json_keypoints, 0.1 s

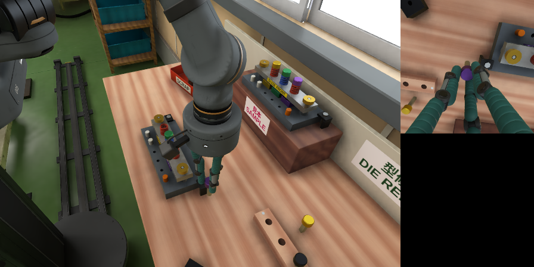R 486 -285 113, 1 -1 -100, -80 60 -1, 23. Base. Camera 336 -571 580, 28 65 -70, 92 -39 1
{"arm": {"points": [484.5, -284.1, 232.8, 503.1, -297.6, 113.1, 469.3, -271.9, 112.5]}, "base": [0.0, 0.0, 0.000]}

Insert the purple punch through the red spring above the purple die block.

{"arm": {"points": [473.3, -238.2, 258.8, 486.1, -250.6, 138.9, 461.7, -226.4, 138.7]}, "base": [0.0, 0.1, 0.000]}
